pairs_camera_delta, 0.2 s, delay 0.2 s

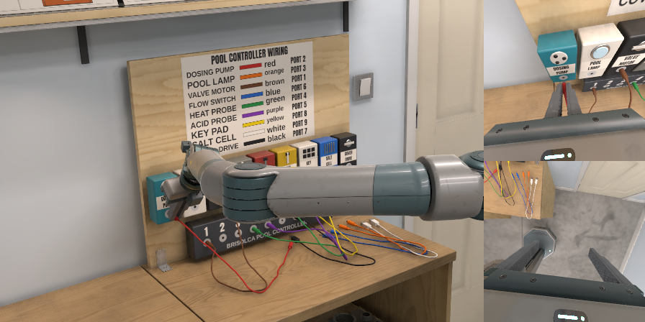R 775 -321 1710, 5 96 28, 85 -19 49, 128. L -176 139 1672, -33 53 78, 85 -20 49, 10. Base. Camera 783, -5 -96 -29

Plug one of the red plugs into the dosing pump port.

R: position x=+0 y=+0 z=-1 rotation rx=+0.0 ry=+0.0 rz=+0.1 | L: position x=-3 y=-1 z=+5 rotation rx=+0.1 ry=-0.1 rz=+0.1 grip=-10 | base forward=+0 left=+0 turn_left=+0.0
